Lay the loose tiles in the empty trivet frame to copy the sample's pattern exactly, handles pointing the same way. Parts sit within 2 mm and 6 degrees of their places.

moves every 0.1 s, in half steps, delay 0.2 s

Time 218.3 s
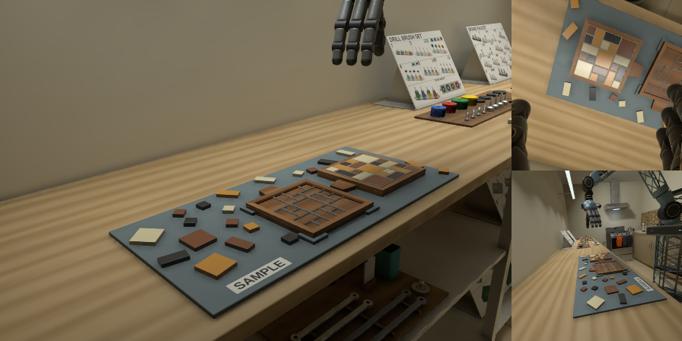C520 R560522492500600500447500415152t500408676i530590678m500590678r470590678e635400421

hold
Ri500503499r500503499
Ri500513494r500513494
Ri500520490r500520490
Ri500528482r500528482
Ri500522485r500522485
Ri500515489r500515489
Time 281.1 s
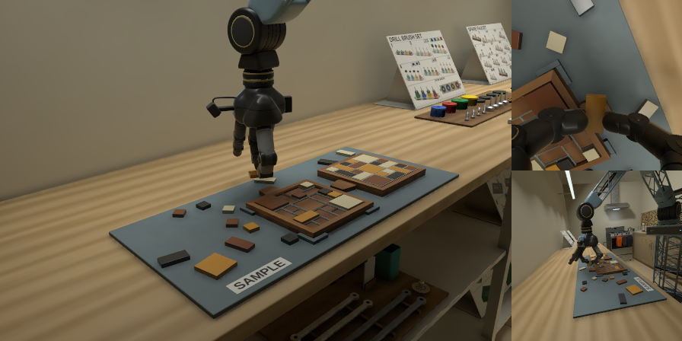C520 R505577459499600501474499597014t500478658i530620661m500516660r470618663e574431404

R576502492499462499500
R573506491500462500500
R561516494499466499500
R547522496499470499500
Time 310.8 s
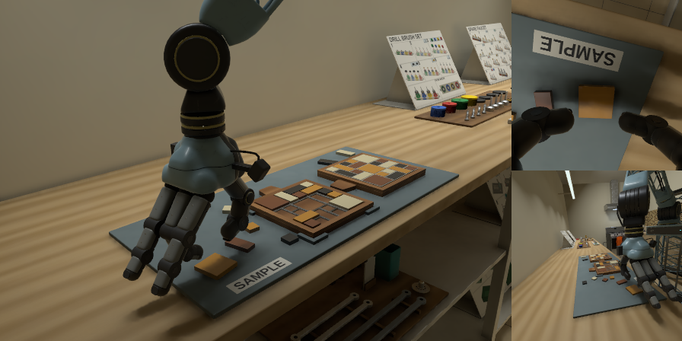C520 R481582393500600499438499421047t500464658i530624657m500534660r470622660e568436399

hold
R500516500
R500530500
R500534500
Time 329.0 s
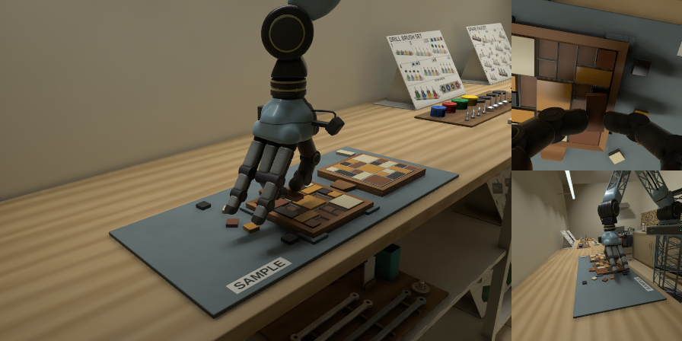C520 R516577435499600500431499428014t500479658i530614666m500517660r470614666e592421419

R560516559500510497500
R542524541501508499500
R521526521500506500500
R509520508
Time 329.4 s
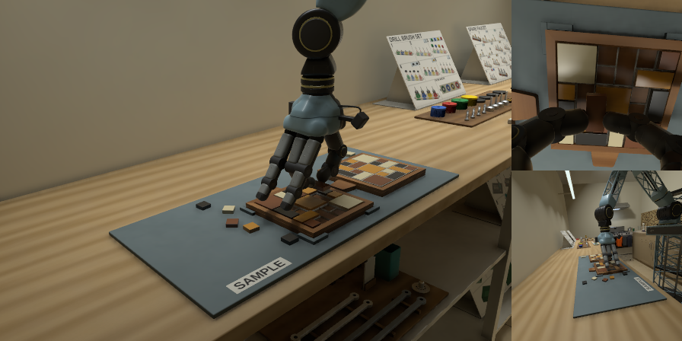C520 R529580447500600500426499433014t500479658i530614666m500517660r470614666e598420424

hold
hold
R500498500
hold
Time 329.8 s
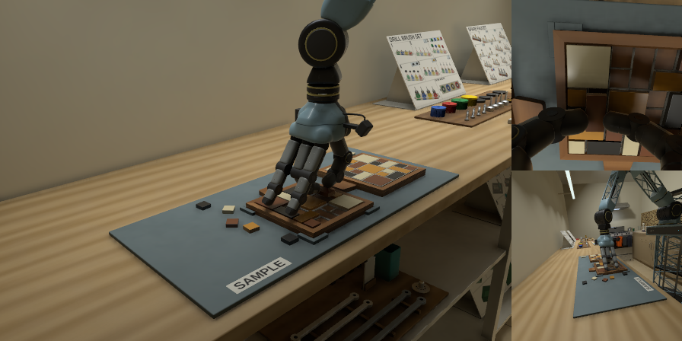C520 R530583448500600499425499434014t500479658i530614666m500517660r470614666e597422426

R500502500
R499506499t500501500i500506495r500506495
R499510499
R497512500
R500510500i500506495m500498499r500506495
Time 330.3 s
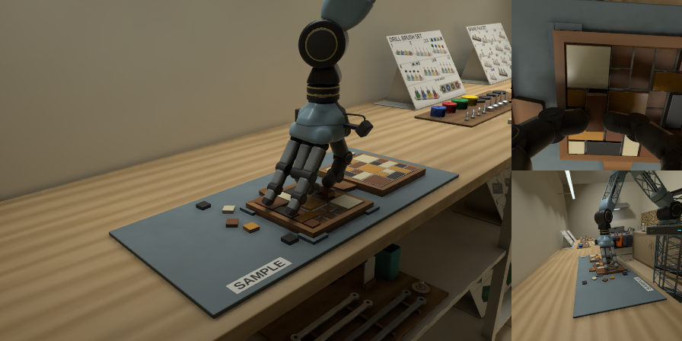C520 R530583448500600500425499434014t500479658i530614666m500516660r470614666e597422426

R500506500
hold
R500502500
hold
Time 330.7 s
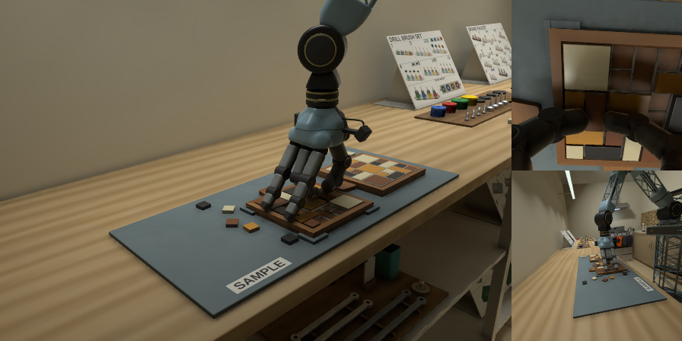C520 R529585448500600500425499434014t500479658i530616664m500516660r470617664e596423426

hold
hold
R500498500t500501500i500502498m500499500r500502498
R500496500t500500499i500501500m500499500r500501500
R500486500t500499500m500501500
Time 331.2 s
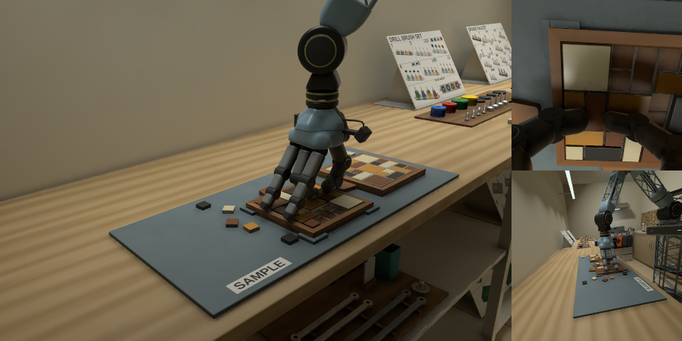C520 R529585448500600499425499434014t500479658i530617664m500516660r470617664e596423426

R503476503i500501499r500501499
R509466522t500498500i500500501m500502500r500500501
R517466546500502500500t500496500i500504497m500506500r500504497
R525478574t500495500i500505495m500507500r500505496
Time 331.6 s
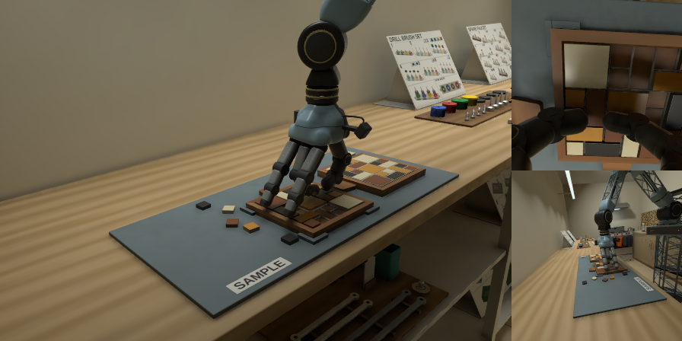C520 R530582448500600500425499434015t500478658i530617664m500517660r470617663e598421426

R534490590500504500500t500497500i500506495r500506495
R537498598
R537498598500504500500m500501500r500503497
R537500598i500504497r500502498
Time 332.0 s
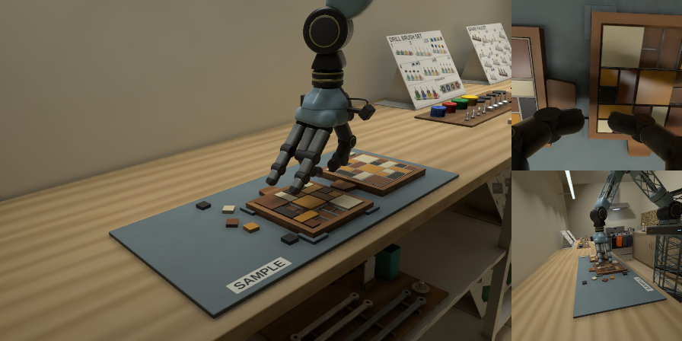C520 R535578464499600500424499435026t500474658i530620662m500523660r470622660e605421433

R537500598500502500500r500502498
R537500598500502500500r500504496
R535500600500504500500r500504496
R535500597
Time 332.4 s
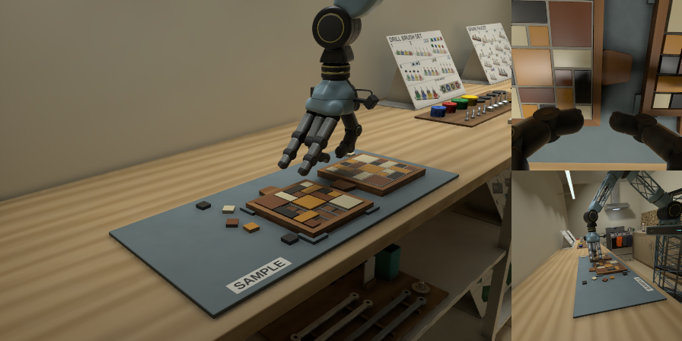C520 R543578484500600499423499437026t500474658i530623658m500524660r470622660e612426443

R535502597
R537500598503504500500r500504496
R535502597
R532506584
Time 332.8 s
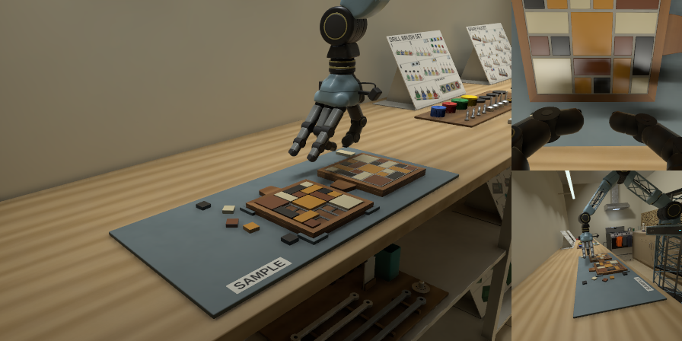C520 R550578504500600499422499438027t500474658i530623658m500524660r470622660e617431452

R526512568500502500500
R516516545
R507518523
R502512506
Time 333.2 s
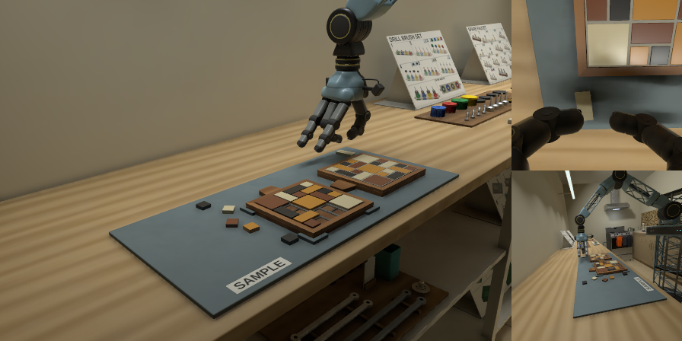C520 R556580520500600499420499440027t500474658i530623658m500524660r470622659e620438459

R501504501
hold
hold
R499514499
